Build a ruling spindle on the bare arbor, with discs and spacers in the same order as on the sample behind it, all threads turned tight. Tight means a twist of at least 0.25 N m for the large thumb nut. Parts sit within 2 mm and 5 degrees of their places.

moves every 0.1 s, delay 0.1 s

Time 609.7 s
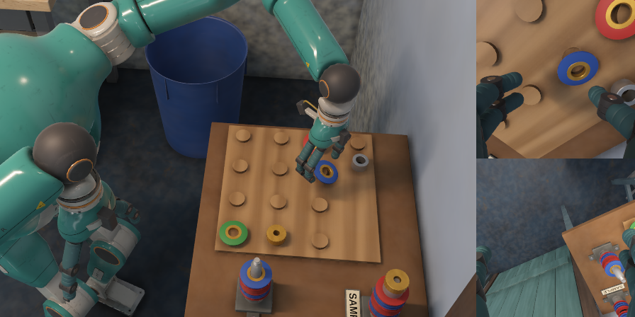C553 R450701356499600500547500588126t500425646i512574647m488574647e392666316 L548755443498600500576501565066t500542646i512459647m488459647e508685504

L505504509500500499500
hold
hold
hold
L494503493499499502500
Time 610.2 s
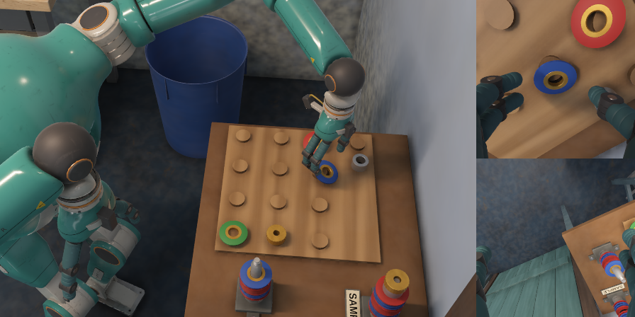C553 R450701356499600500547500588126t500425646i512574647m488574647e392666316 L550757446499600500576501565066t500542646i512459647m488459647e508685506

L488507486498499503500
L485512482497500503500
L485514483497500502500
L490515489
L496515496
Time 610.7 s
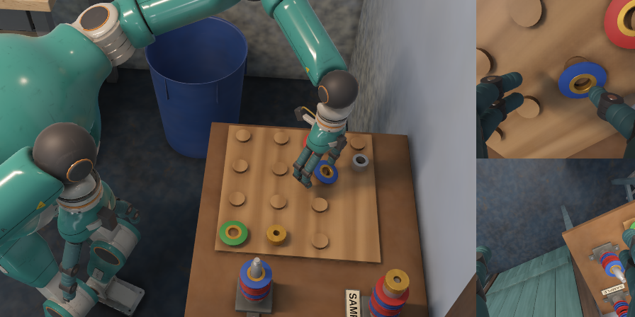C553 R450701356499600500547500588126t500425646i512574647m488574647e392666316 L543762439495600496575506566066t500542646i512459647m488459647e509688503

L496509501
L493503503
L491500503
L491499503
L496492502
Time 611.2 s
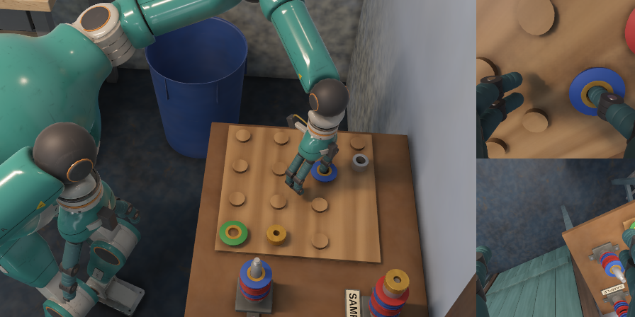C553 R450701356499600500547500588126t500425646i512574647m488574647e392666316 L539765439496600496575506566066t500542646i512459647m488459647e509688506

L501485502
L508485509501500499500
L514489516502500498500
L515493519503500498500
L513495517502500498500e497496506
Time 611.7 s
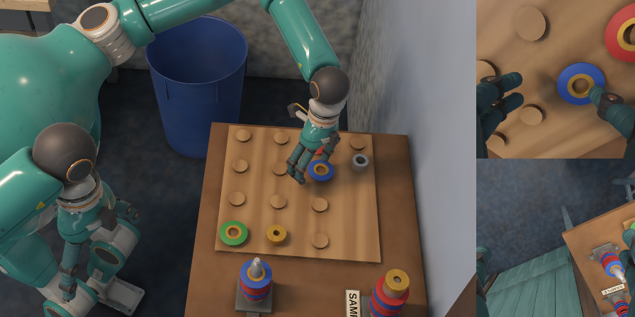C553 R450701356499600500547500588126t500425646i512574647m488574647e392666316 L543759444497600497575504566066t500542646i512459647m488459647e508686509

L508498510
hold
L500501500501500500500
hold
L501502499
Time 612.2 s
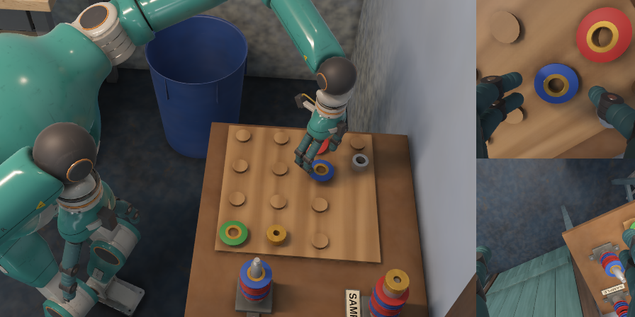C553 R450701356499600500547500588126t500425646i512574647m488574647e392666316 L546758448499600499575501566066t500542646i512459647m488459647e507685509

L503510497500501499500
L506519495
L505522496
L502520498
L500511500
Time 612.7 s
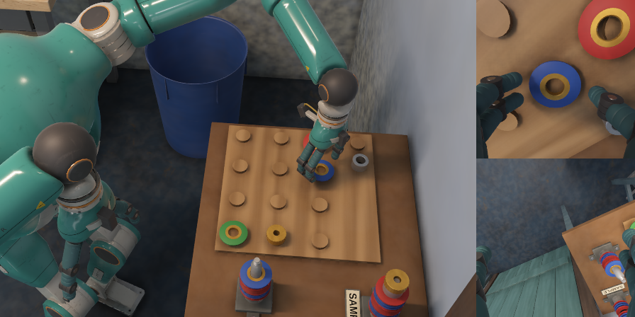C553 R450701356499600500547500588126t500425646i512574647m488574647e392666316 L548766446499600500576501565066t500542646i512459647m488459647e509689506

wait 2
L500500500
Lt500496500i500504500m500504500
Lt500495500i500505500m500505500
Lt500495500i500505500m500505500
Lt500495500i500505500m500505500
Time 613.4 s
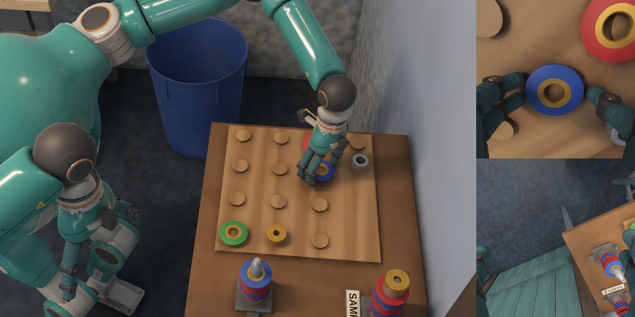C553 R450701356499600500547500588126t500425646i512574647m488574647e392666316 L548768446500600499576501565055t500537646i512464647m488464647e509689506

Lt500495500i500505500m500505500
Lt500495500i500505500m500505500
Lt500500499i500500499m500501500
Lt500495499i500504499m500504499
Lt500489498i500507499m500507499
Lt500485497i500511498m500510498
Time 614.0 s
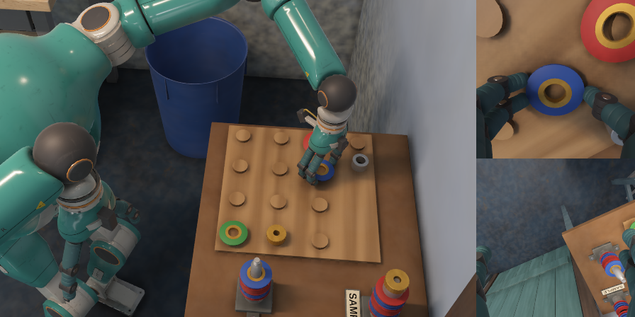C553 R450701356499600500547500588126t500425646i512574647m488574647e392666316 L548768446500600499576501565051t500534645i512466646m488467647e509689506

hold
Lt500486497i500512498m500511498
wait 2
L498489497
L496477493
L491470482
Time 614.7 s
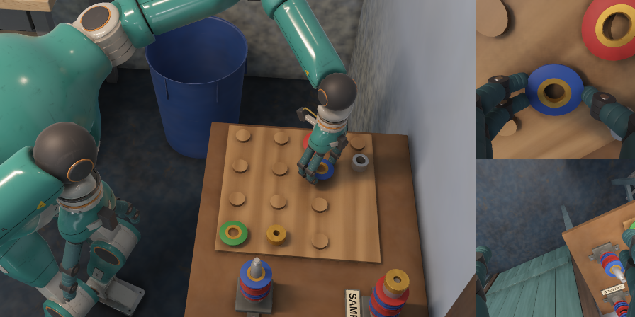C553 R450701356499600500547500588126t500425646i512574647m488574647e392666316 L547763445500600499576501565050t500534645i512467646m488467647e509688506

L485469471
L482471463e500484475
L480474460
L479475459
L479475459
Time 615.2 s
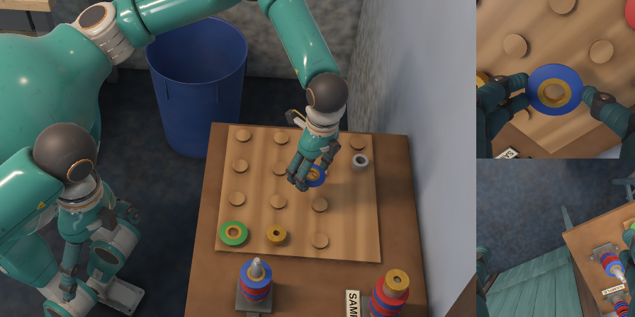C553 R450701356499600500547500588126t500425646i512574647m488574647e392666316 L538748426500600500576500565050t500534645i512467646m488467647e509680494

L479475459
L479476459
L479476459
L478476459
L479475459e489488462
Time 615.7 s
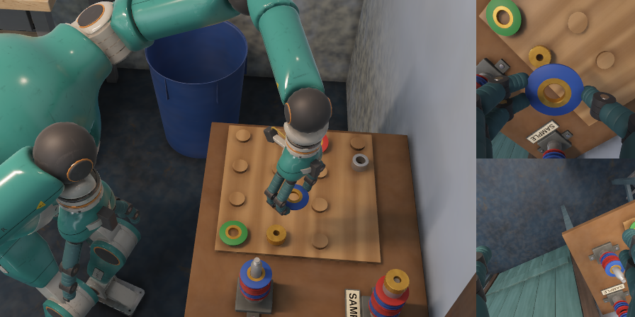C553 R450701356499600500547500588126t500425646i512574647m488574647e392666316 L526734404500600500576500565050t500534645i512467646m488467647e506675475

L479477459e486488460
L478482458
L478491458
L480503460
L483516466
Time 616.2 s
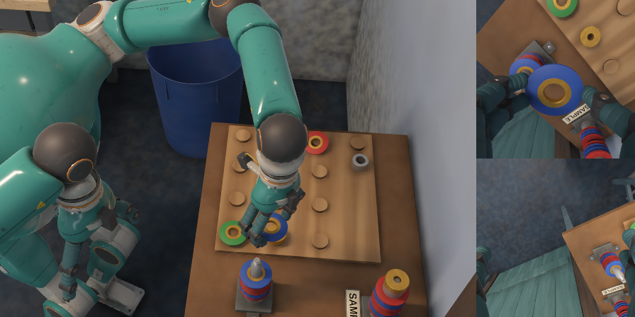C553 R450701356499600500547500588126t500425646i512574647m488574647e392666316 L514728381500600500576501565050t500534645i512467646m488467647e498673454

L488519476499500500500
L492514486
L497507494
hold
L500500500
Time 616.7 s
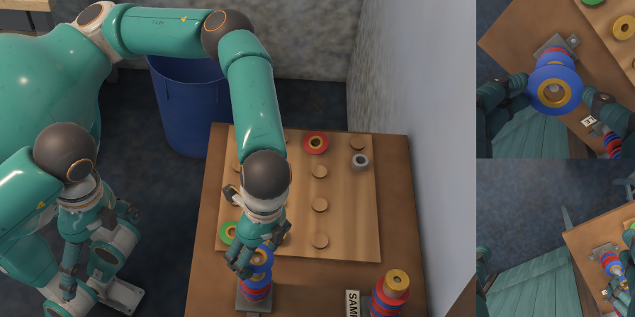C553 R450701356499600500547500588126t500425646i512574647m488574647e392666316 L511734374500600499576501565050t500534645i512467646m488467647e496676447

hold
L500501500
L500504500
L500510500
L500517500
L500523500
L500524501
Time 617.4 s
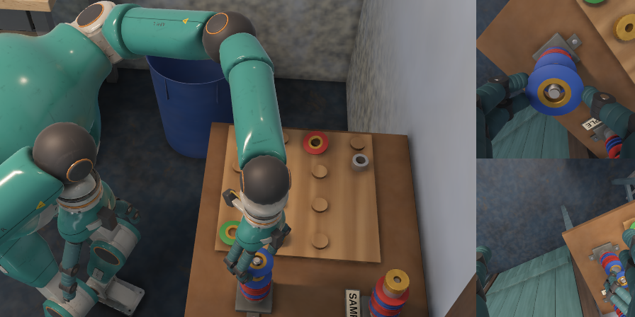C553 R450701356499600500547500588126t500425646i512574647m488574647e392666316 L511739374499600499576501565050t500534645i512467646m488467647e498679447

L500521501
L500512500
L500504500
hold
hold
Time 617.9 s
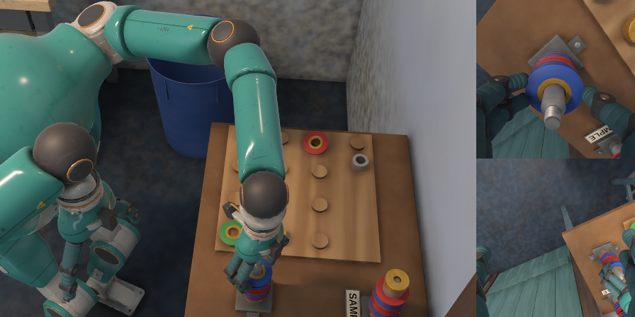C553 R450701356499600500547500588126t500425646i512574647m488574647e392666316 L511747374500600499576501565050t500534645i512467646m488467647e499682447

L500499500t500490498i500508499m500508498
L500498500t500497500i500503500m500503500
L500496500t500501500i500499500m500499500
L500493500t500502500i500498500m500498500
L500482500t500503500i500497500m500497500
L501470502t500504500i500496500m500496500
